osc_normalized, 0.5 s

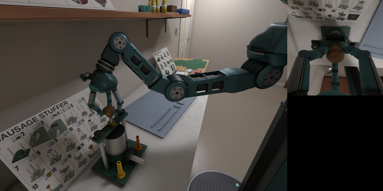R 572 347 1120, 1 1 -100, -45 -89 -1, 43, tips 0 -29 152, 26 15 152, -26 15 151. Base. Camera 238 673 1414, 42 -77 -47, -89 -46 -5

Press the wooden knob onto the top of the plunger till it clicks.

[0.003, 0.000, -0.079, 0.000, 0.000, 0.000, 0.63, 0.000, 0.000, 0.000, 0.000, 0.000, 0.000, 0.000, 0.006, 0.006, 0.000, 0.000, 0.000]
